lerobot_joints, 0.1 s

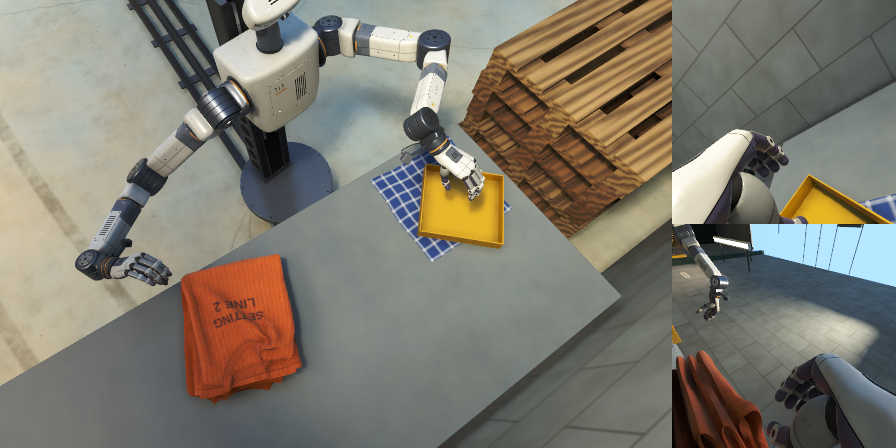R joints 153 128 -119 67 154 -88 -107, 339 -643 908, 89 33 -30, 11 49 86, 22, tips 15 28 124, 21 66 125, 4 66 125, -13 66 122, -28 68 110. L joints 101 28 -88 87 42 -74 72, 728 113 1002, 42 5 -91, -90 -12 -42, 60, tips 15 -9 124, 21 -84 125, 4 -84 125, -12 -85 122, -28 -87 109. Torso joints 529. Base. Camera 881 -526 2006, -28 29 -91, 68 73 2
{"right_j1.pos": 152.9, "right_j2.pos": 128.4, "right_j3.pos": -118.5, "right_j4.pos": 66.9, "right_j5.pos": 153.9, "right_j6.pos": -88.3, "right_j7.pos": -106.5, "right_grip.pos": 23, "right_thumb_x.pos": 14.9, "right_thumb_y.pos": 28.5, "right_thumb_z.pos": 124.2, "right_index_x.pos": 21.0, "right_index_y.pos": 65.6, "right_index_z.pos": 125.2, "right_middle_x.pos": 4.1, "right_middle_y.pos": 65.6, "right_middle_z.pos": 125.2, "right_ring_x.pos": -12.5, "right_ring_y.pos": 66.2, "right_ring_z.pos": 121.8, "right_little_x.pos": -27.5, "right_little_y.pos": 68.1, "right_little_z.pos": 109.6, "left_j1.pos": 100.8, "left_j2.pos": 28.3, "left_j3.pos": -87.7, "left_j4.pos": 87.1, "left_j5.pos": 41.5, "left_j6.pos": -73.7, "left_j7.pos": 71.9, "left_grip.pos": 63, "left_thumb_x.pos": 15.2, "left_thumb_y.pos": -9.0, "left_thumb_z.pos": 124.2, "left_index_x.pos": 21.0, "left_index_y.pos": -84.4, "left_index_z.pos": 125.2, "left_middle_x.pos": 4.0, "left_middle_y.pos": -84.4, "left_middle_z.pos": 125.4, "left_ring_x.pos": -12.4, "left_ring_y.pos": -84.9, "left_ring_z.pos": 121.8, "left_little_x.pos": -27.8, "left_little_y.pos": -86.8, "left_little_z.pos": 109.2, "t1.pos": 529.0, "forward.pos": 0.0, "left.pos": 0.0, "turn_left.pos": 0.0}

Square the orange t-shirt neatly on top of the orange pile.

{"right_j1.pos": 150.2, "right_j2.pos": 128.6, "right_j3.pos": -117.0, "right_j4.pos": 70.0, "right_j5.pos": 152.6, "right_j6.pos": -84.8, "right_j7.pos": -103.5, "right_grip.pos": 23, "right_thumb_x.pos": 14.9, "right_thumb_y.pos": 28.1, "right_thumb_z.pos": 124.2, "right_index_x.pos": 21.1, "right_index_y.pos": 66.0, "right_index_z.pos": 125.3, "right_middle_x.pos": 4.1, "right_middle_y.pos": 65.4, "right_middle_z.pos": 125.1, "right_ring_x.pos": -13.0, "right_ring_y.pos": 66.2, "right_ring_z.pos": 122.3, "right_little_x.pos": -27.5, "right_little_y.pos": 68.1, "right_little_z.pos": 109.6, "left_j1.pos": 100.8, "left_j2.pos": 28.3, "left_j3.pos": -87.7, "left_j4.pos": 87.1, "left_j5.pos": 41.5, "left_j6.pos": -73.7, "left_j7.pos": 71.9, "left_grip.pos": 63, "left_thumb_x.pos": 14.9, "left_thumb_y.pos": -9.3, "left_thumb_z.pos": 124.0, "left_index_x.pos": 21.1, "left_index_y.pos": -84.3, "left_index_z.pos": 125.2, "left_middle_x.pos": 3.9, "left_middle_y.pos": -84.2, "left_middle_z.pos": 125.4, "left_ring_x.pos": -12.5, "left_ring_y.pos": -84.7, "left_ring_z.pos": 121.7, "left_little_x.pos": -27.8, "left_little_y.pos": -86.9, "left_little_z.pos": 109.2, "t1.pos": 529.1, "forward.pos": 0.0, "left.pos": 0.0, "turn_left.pos": 0.0}
